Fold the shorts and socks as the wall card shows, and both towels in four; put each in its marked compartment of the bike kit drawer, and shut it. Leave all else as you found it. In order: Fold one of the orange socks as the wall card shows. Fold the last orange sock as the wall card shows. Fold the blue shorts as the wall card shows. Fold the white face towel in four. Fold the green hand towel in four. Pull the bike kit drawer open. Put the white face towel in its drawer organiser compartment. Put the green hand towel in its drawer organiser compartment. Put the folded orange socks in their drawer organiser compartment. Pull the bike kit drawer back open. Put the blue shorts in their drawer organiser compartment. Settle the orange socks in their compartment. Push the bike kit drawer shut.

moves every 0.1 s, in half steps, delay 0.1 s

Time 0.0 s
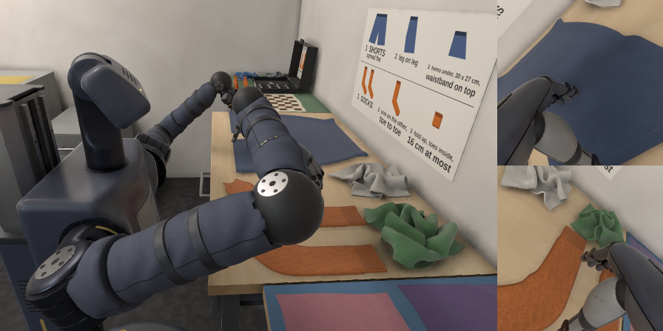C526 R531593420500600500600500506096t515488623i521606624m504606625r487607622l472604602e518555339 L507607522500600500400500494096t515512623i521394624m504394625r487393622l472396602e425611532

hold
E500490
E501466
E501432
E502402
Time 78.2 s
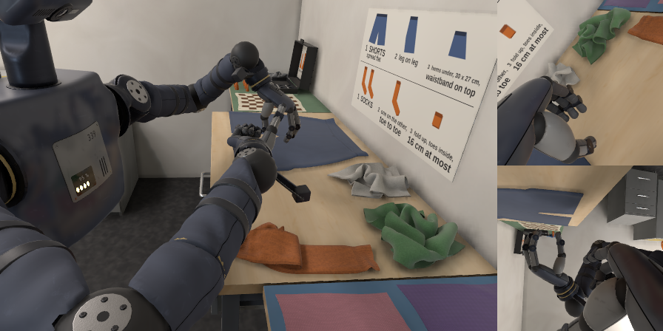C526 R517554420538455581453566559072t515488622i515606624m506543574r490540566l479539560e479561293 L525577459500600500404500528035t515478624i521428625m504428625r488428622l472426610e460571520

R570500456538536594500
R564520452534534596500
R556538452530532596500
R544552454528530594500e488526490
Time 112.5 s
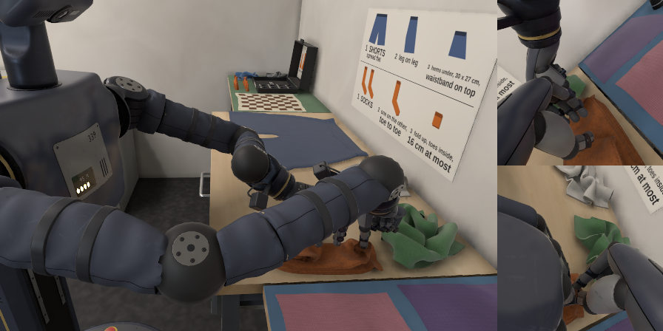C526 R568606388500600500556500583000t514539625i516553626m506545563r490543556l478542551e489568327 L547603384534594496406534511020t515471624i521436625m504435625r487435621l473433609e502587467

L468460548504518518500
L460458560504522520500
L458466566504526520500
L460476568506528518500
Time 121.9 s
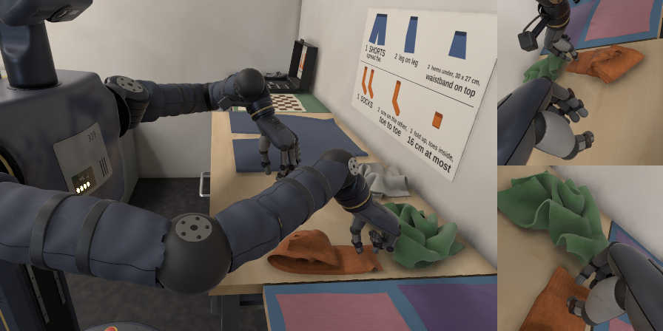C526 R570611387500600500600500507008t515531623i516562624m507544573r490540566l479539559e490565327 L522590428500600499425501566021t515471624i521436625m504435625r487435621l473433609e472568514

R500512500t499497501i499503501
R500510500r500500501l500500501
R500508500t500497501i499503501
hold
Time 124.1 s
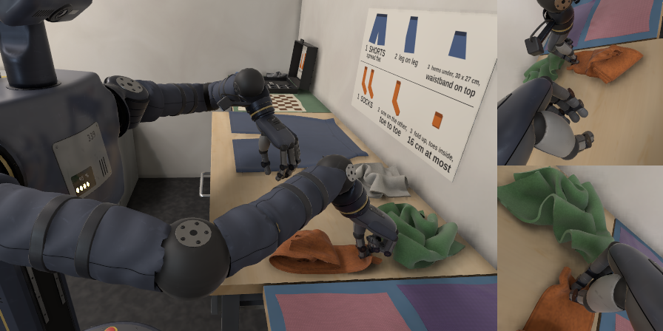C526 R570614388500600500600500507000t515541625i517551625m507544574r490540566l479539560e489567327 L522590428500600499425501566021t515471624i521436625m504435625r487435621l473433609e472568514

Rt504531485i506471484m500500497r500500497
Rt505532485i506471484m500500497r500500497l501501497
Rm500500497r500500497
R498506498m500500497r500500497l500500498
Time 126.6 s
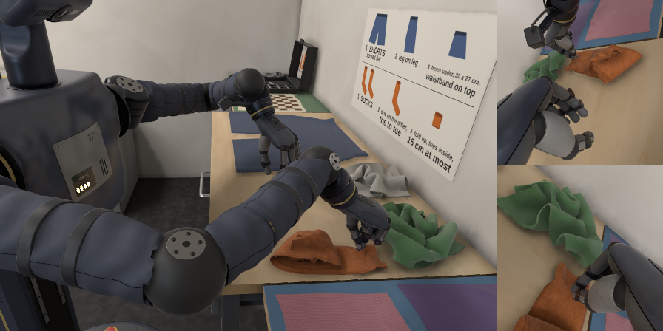C526 R566607387509600501599491507000t510543624i517549625m507545563r490543556l478542551e488566320 L522590429500600499425501566021t515471624i521436625m504435625r487435621l473433609e472568514

R476474498500500488500m500499506r500499505l501498504e496484474
R474478500502500488500t506519492i503482492m500499504r500499504e496488476
R472484500500500488500i504481492m500501498r499501498l500501499
R470488500500500488500t503511497i502490497m500500497r500501497l500501498
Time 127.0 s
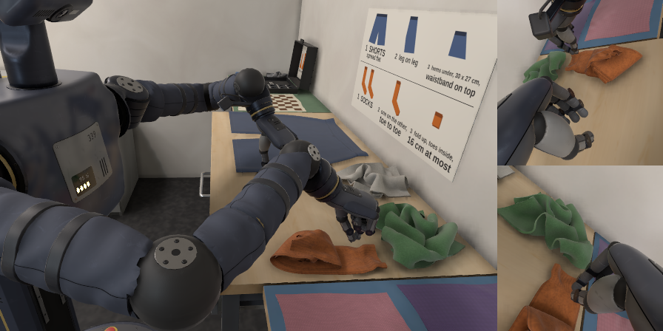C526 R561601387519598501598481506000t513542624i517551625m507544568r490542560l479540554e487563314 L522590429500600499425501566021t515471624i521436625m504435625r487435621l473433609e472568514

R468490498502500486500t503504499i501497499m500500497
R468490498502500484500
R468494498500500486500t502502499i500499500m500500502r500499502l500500502
R470496500500500488500t502500499i500503501m500500506r500498505l500499504
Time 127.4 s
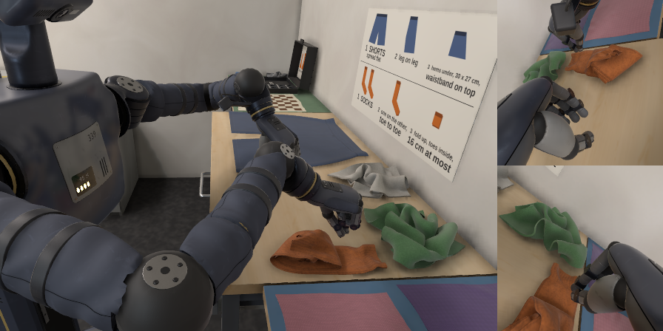C526 R554599387530595502595470506000t512541625i518550625m507544564r490543557l479541552e486565309 L522590428500600499425501566021t515471624i521436625m504435625r487435621l473433609e472568514

R476498500500500490500t502501499m500499507r500498506l500499505
R484500500500500494500t502505498i501497499
R492500500t502510497i502491497m500500501r500500501l501500501
R498500500500500498500t503520492i504480491m500500498r500501498l501500499
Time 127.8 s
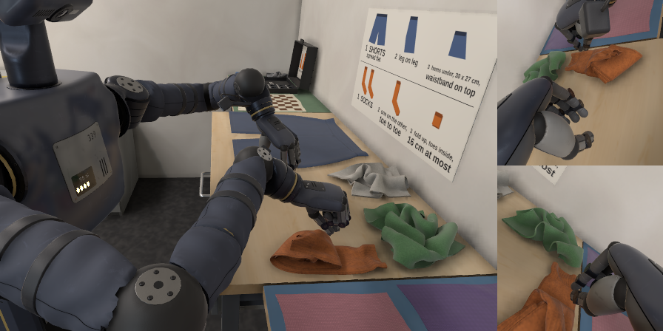C526 R549598387537593502593463506000t513541624i518552626m507543571r490540563l478540557e485566306 L522590428500600499425501566021t515471624i521436625m504435625r487435621l473433609e472568514

Rt502513495i501488495m500500497r500500497l501501498
Rt502503499i501498499m500500497r500500497l501500498
R500500500500498502500t503502499i502499500l500500498
R504498500498492502500t502495500i500505501m499500500r499500500l501500500
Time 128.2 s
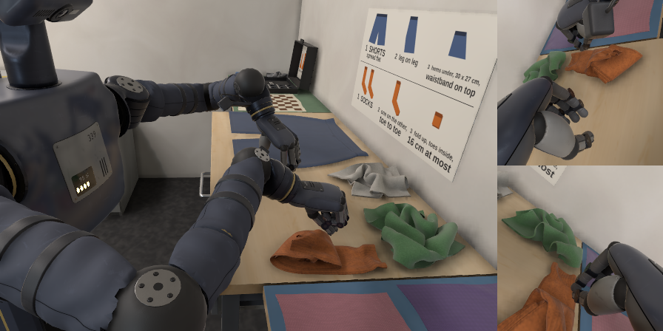C526 R549598387538593502592462506000t512543623i518551626m507543568r491541561l479540555e485567306 L522590428500600499425501566021t515471624i521436625m504435625r487435621l473433609e472568514

R508496498496486502500t501482501i498516502m500500504r499500503l500500502
R512494498492476504500t501475501i499524501m500500506r500500504l500500503e496478482
R516492500490468508500i498522500m500500506r500499503l500500503
R518494500490466508500i498511498r500500502
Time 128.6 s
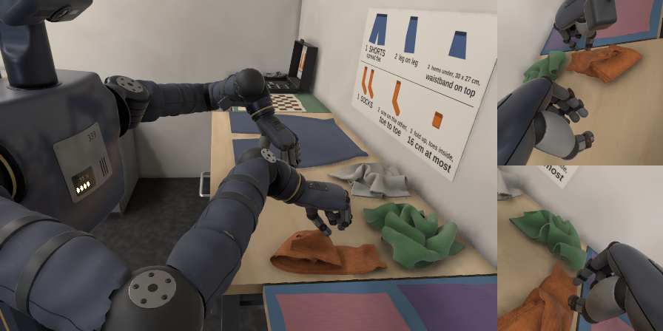C526 R551598387535594503592465518012t514528624i517566628m506543571r490540562l479540557e484564304 L522590428500600499425501566021t515471624i521436625m504435625r487435621l473433609e472568514

R520496500490466508500r500500502
R518496500490466508500t501500500i499500499r500500502l500499501
R518496500490464506500
R518498500490464506500i500499500l500499501
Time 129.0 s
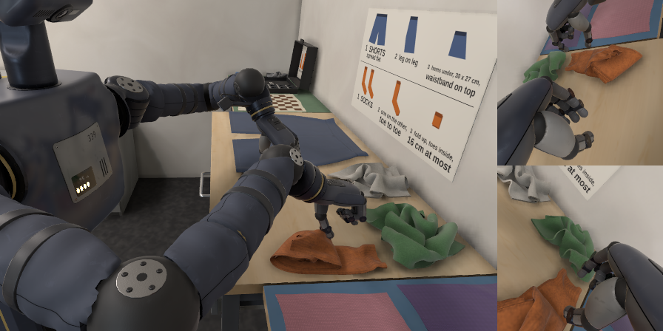C526 R554597387528596503586473543028t514517624i515577626m506543575r490540565l479540559e484559302 L522590428500600499425501566021t515471624i521436625m504435625r487435621l473433609e472568514

R520498500490466508500
R520498502490466508500
R518500502490464506500t500501500i500499500
R518500500490464504500
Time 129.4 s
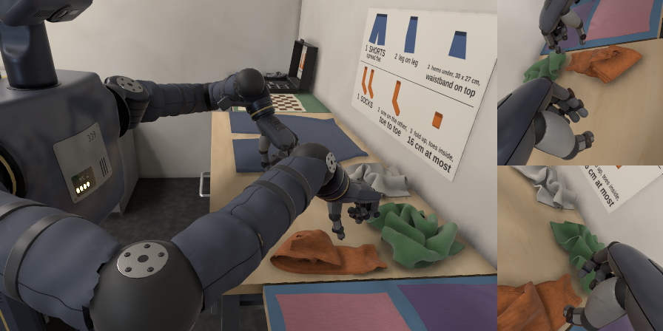C526 R558596387522598502573482566027t515518624i515576626m506543575r490540566l479539559e485556304 L522590428500600499425501566021t515471624i521436625m504435625r487435621l473433609e472568514

R518502500490464500500
R518506500490464498500
R518512502490464496500
R518518502490464496500
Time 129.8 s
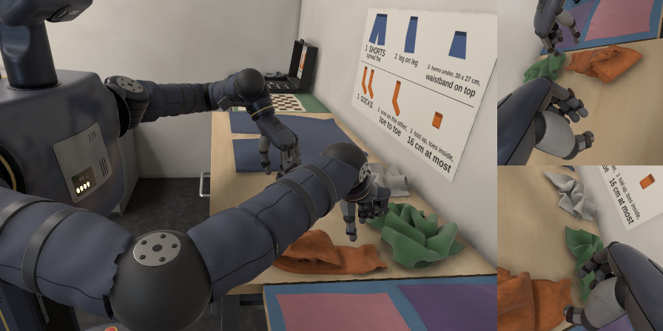C526 R563597387520598500552489584026t515518624i515575626m506543575r490540566l479539559e486557309 L522590428500600499425501566021t515471624i521436625m504435625r487435621l473433609e472568514

R518520502490464496500
R518524500492464496500
R518526500492466496500
R518526500490468496500
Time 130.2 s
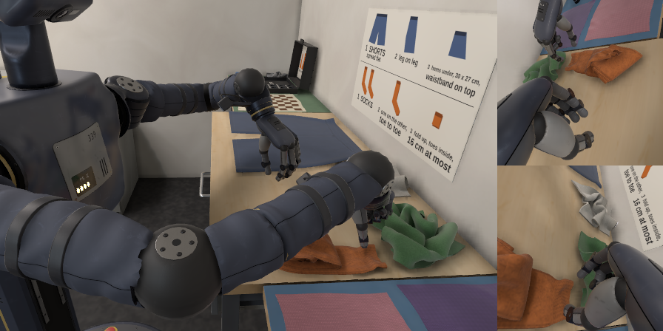C526 R567601388523597500527494596026t515518624i515575626m506543575r490540566l479539559e488561317 L522590428500600499425501566021t515471624i521436625m504435625r487435621l473433609e472568514

R516522500492470496500
R512518502494476498500e506490548
R508514500496484498500 Le500494500
R506504500498492498500
